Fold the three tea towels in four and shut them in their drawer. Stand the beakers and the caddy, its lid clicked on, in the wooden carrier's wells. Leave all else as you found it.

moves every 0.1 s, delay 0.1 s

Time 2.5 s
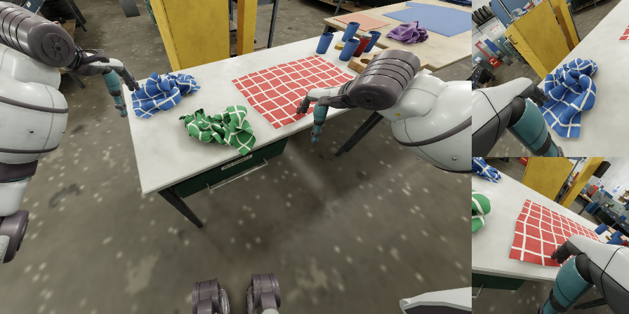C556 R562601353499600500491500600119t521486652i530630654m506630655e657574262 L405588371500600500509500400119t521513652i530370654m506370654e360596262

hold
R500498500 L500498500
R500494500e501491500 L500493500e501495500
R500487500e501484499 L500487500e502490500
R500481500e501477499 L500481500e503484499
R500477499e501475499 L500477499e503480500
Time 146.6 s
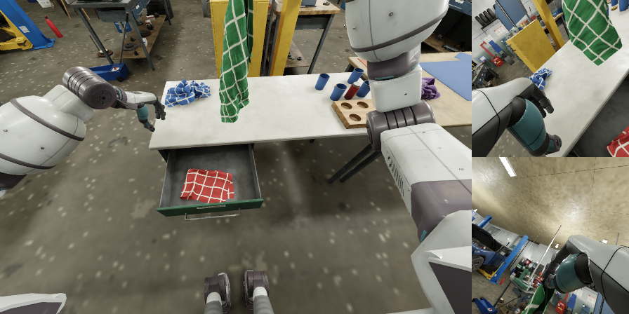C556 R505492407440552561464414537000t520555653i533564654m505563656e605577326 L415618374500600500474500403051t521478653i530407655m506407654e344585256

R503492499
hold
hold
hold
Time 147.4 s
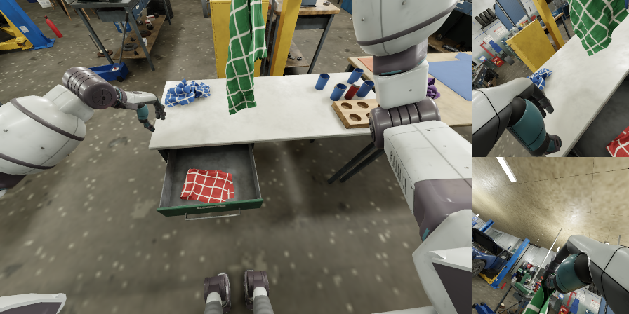C556 R506489407438550561465414536000t520555653i533564654m505564656e606575326 L415618374500600500474500403051t521478653i530407655m506407654e345585256

hold
hold
hold
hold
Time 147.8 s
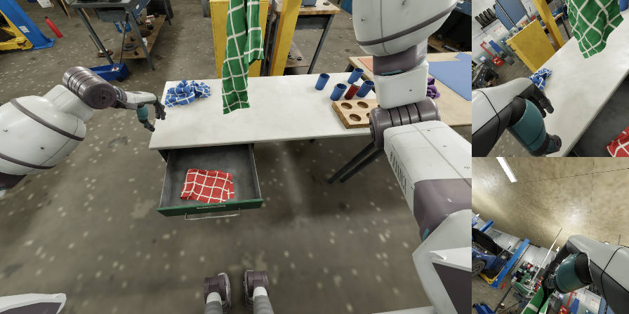C556 R506489407438550561465414536000t520555653i533564654m505564656e606575326 L415618374500600500474500403051t521478653i530407655m506407654e345585256

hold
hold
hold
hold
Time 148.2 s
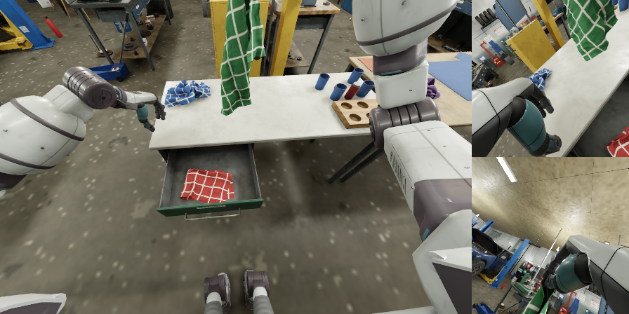C556 R506489407438550561465414536000t520555653i533564654m505564656e606575326 L415618374500600500474500403051t521478653i530407655m506407654e345585256

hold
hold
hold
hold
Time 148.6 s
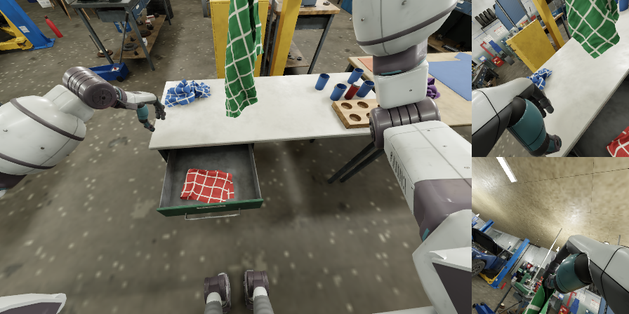C556 R506489407438550561465414536000t520555653i533564654m505564656e606575326 L415618374500600500474500403051t521478653i530407655m506407654e345585256

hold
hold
L500496500500498497500
L501491499501497494500
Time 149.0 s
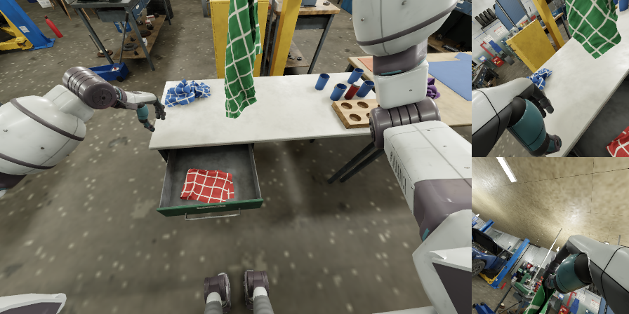C556 R506489407438550561465414536000t520555653i533564654m505564656e606575326 L416618374500600500475500403051t521478653i530407655m506407654e345585256

R500499500 L503486499502496489500
L505482498503494486500e494495488
L507481498503493485500
L509481498503493485500
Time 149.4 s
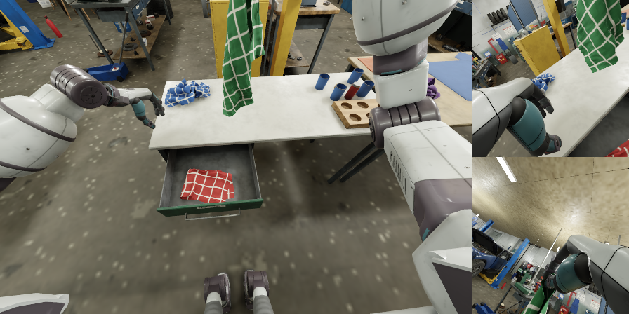C556 R506489407438550561465413536000t520555653i533564654m505564656e606575326 L418612374516599504482506402051t521478653i530407655m506407654e343584252

L510483499503494484500
L510482499503494484500
L512483499503494484500
L513483499503493485500
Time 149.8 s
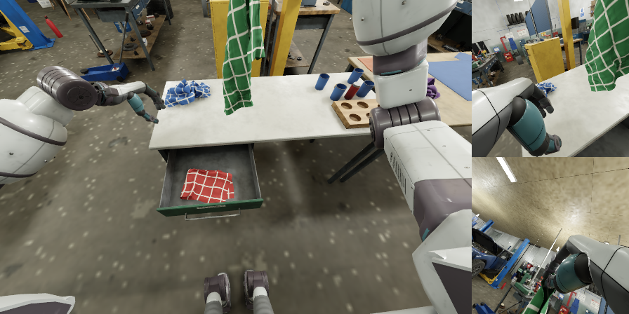C556 R506489407438550561465414536000t520555653i533564654m505564656e606575326 L423604373536593510493513401051t521478653i530407655m506407654e341584248

L515484499503493485500
L516484499503493485500
L517485499503494484500
L517485500503494484500
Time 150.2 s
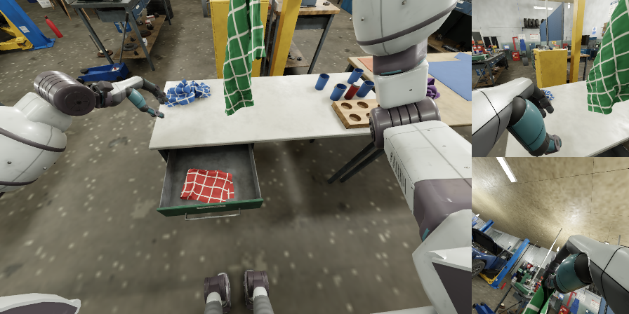C556 R506489407438550561465414536000t520555653i533564654m505564656e606575326 L430597374554583518506517402051t521478653i530407655m506407654e342588244

L517485500503494484500
L518486499503493485500
L520486499503493485500e511522497
L521487500503493485500
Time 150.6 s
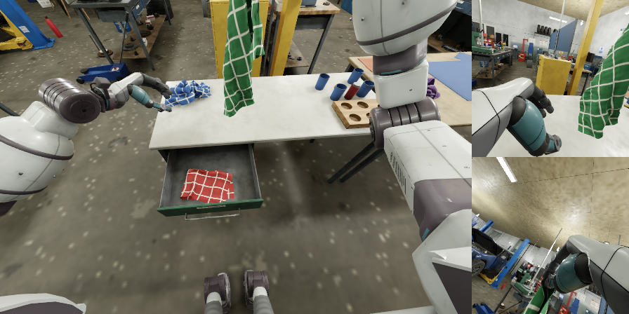C556 R506489407438550561465414536000t520555653i533564654m505564656e606575326 L437590374568568526519518403051t521478653i530407655m506407654e345594242

L522488500503494485500
L523487500503493484500
L526488500503493484500
L528489501503493485500
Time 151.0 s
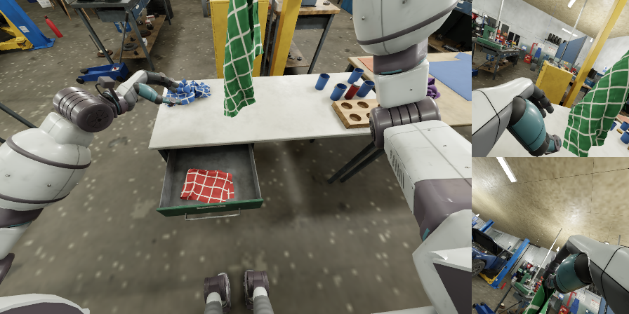C556 R506489407438550561465414536000t520555653i533564654m505564656e606575326 L447584374578551535532516407051t521478653i530407655m506407654e352606242

L530488501504493485500
L532489501503493485500
L534490501503494484500
L535489501503494484500
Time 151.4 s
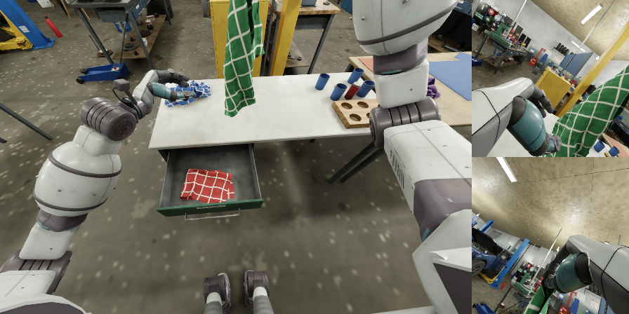C556 R506489407438550561465414536000t520555653i533564654m505564656e606575326 L459578374583532545543512411051t521478653i530407655m506407654e370625244

L537490501503493485500
L538490501503493485500e575539504
L536492502503494486500e573532501
L531493502503494488500e567525499
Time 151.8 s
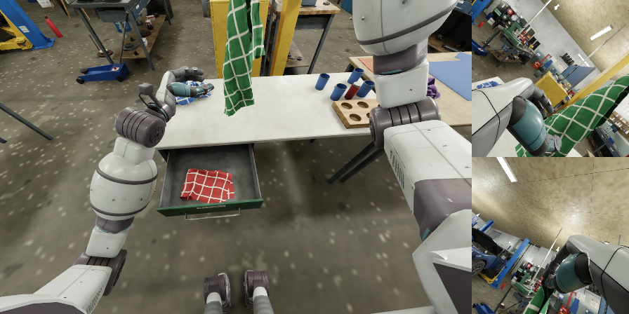C556 R506489407438550561465414536000t520555653i533564654m505564656e606575326 L474573375584512553553505415051t521478653i530407655m506407654e398642246

L524495501502495491500
L517496501501497493500
L509497501
L503500500
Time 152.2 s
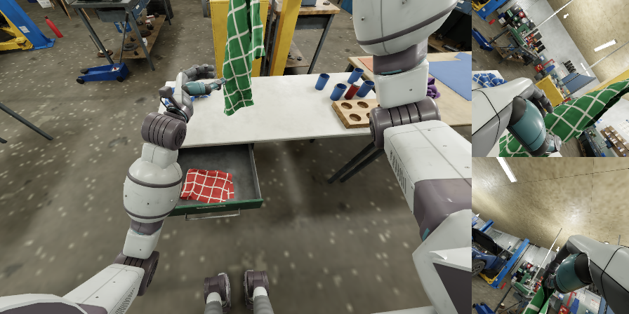C556 R506489407438550561465414536000t520555653i533564654m505564656e606575326 L483570376582500558558500418051t521478653i530407655m506407654e420650246

hold
hold
hold
hold
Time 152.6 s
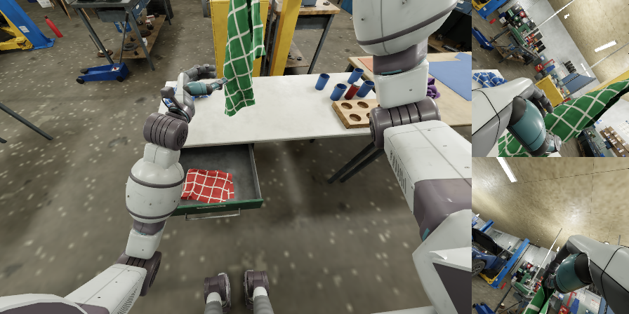C556 R506489407438550561465414536000t520555653i533564654m505564656e606575326 L484570376582500558558500418051t521478653i530407655m506407654e422651246

hold
hold
hold
hold
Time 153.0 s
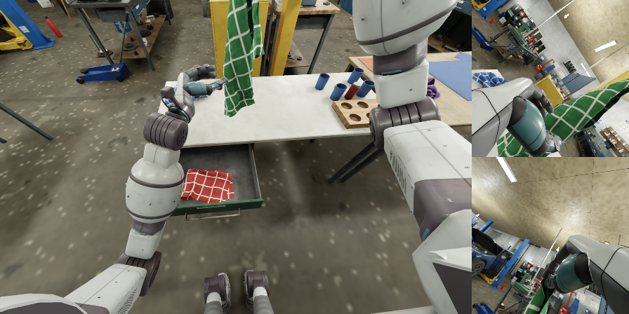C556 R506489407438550561465414536000t520555653i533564654m505564656e606575326 L483570376582500558558500418051t521478653i530407655m506407654e422651246

hold
hold
hold
hold
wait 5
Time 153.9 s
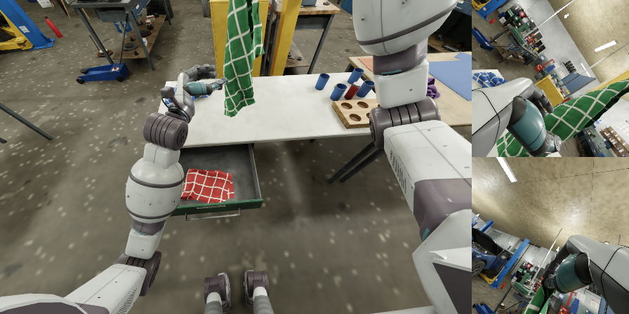C556 R506489407438550561465414536000t520555653i533564654m505564656e606575326 L483570376582500558558500418051t521478653i530407655m506407654e422651246

hold
hold
hold
hold
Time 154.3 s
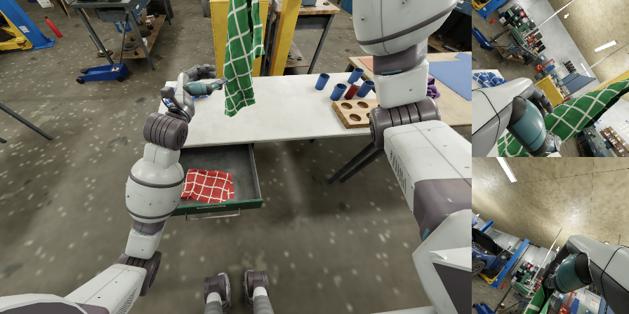C556 R506489407438550561465414536000t520555653i533564654m505564656e606575326 L483570376582500558558500418051t521478653i530407655m506407654e422651246

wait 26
B502496500
B504492500
B506487500
B508483500
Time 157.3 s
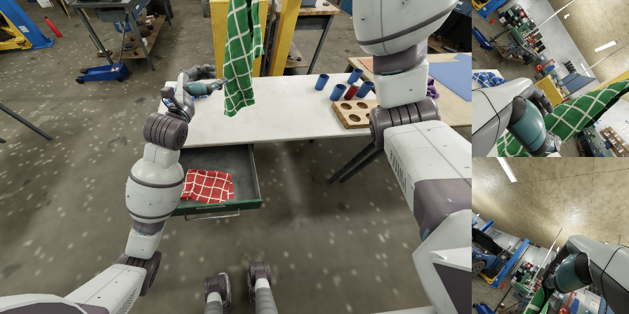C556 R506489407438550561464414535000t520555653i533564654m505564656e607575326 L484570376582500558558500418051t521478653i530407655m506407654e423651246

B510479500
B512475500
B514472500
B515469500
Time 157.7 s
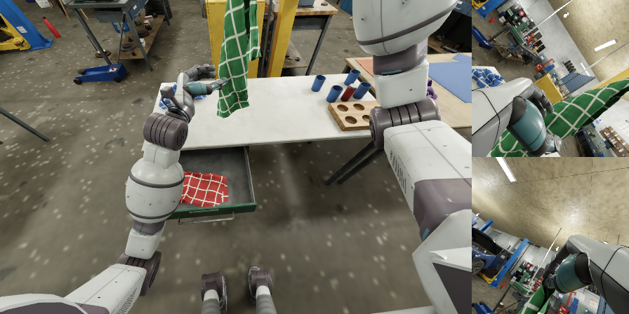C556 R506489407438550561465414536000t520555653i533564654m505564656e606575326 L484570376582500558558500418051t521478653i530407655m506407654e422651246

B517467500
B518464499
B519462499
B519460500
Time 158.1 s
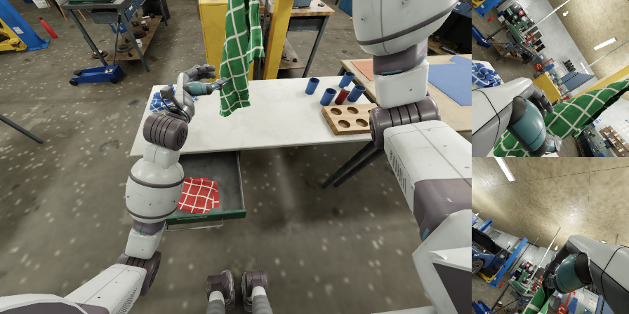C556 R506489407438550561465414536000t520555653i533564654m505564656e606575326 L483570376582500558558500418051t521478653i530407655m506407654e422651246

B519460500
B520459500
B520459500
B520459500
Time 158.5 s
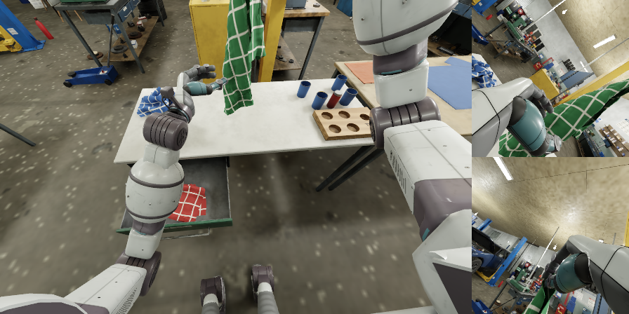C556 R506489407438550561465414536000t520555653i533564654m505564656e606575326 L483570376582500558558500418051t521478653i530407655m506407654e422651246

B519461500
B518462499
B518464500
B517466500
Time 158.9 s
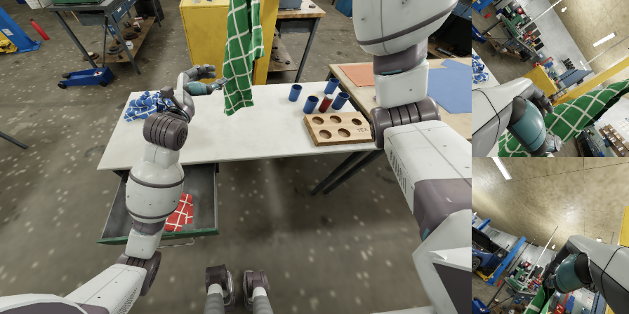C557 R506489407438550561465414536000t520555653i533564654m505564656e606575326 L483571376582501558558500418051t521478653i530407655m506407654e422651245

B516468500
B514471499
B512475500
B510478500
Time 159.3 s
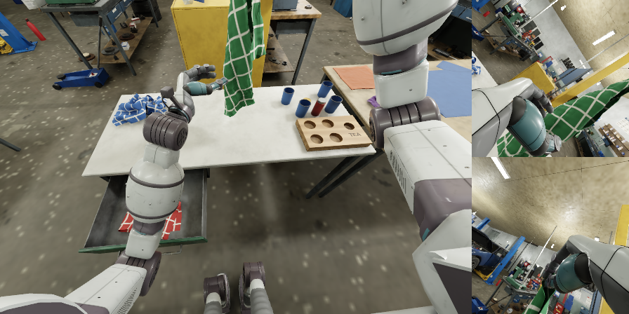C557 R506489407438550561465414536000t520555653i533564654m505564656e606575326 L483571376582501558558500418051t521478653i530407655m506407654e422651245

B508482500
B507486500
B505491500
B503495500
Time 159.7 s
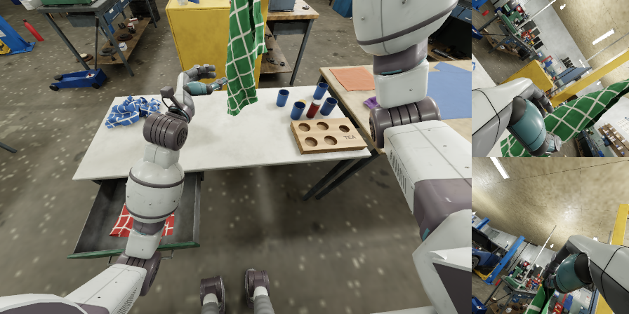C556 R506489407438550561465413536000t520555653i533564654m505564656e606575326 L483570376582501558558500418051t521478653i530407655m506407654e422651246

hold
hold
hold
hold
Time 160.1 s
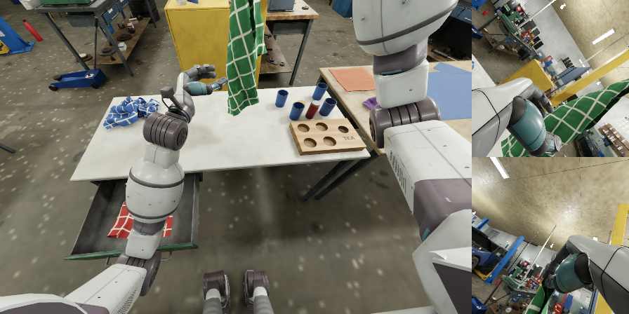C556 R506489407438550561465414536000t520555653i533564654m505564656e606575326 L483571376582500558558500418051t521478653i530407655m506407654e422651246

hold
hold
hold
hold
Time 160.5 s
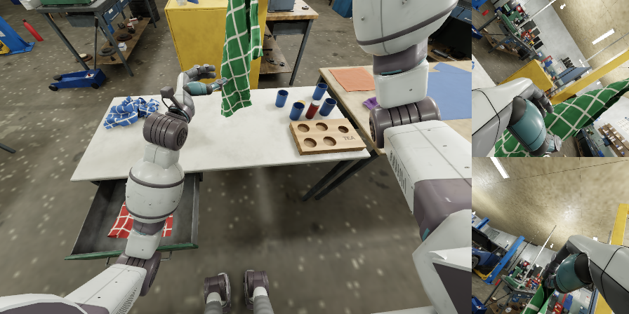C556 R506489407438550561465414536000t520555653i533564654m505564656e606575326 L483571376582500558558500418051t521478653i530407655m506407654e422651246

hold
hold
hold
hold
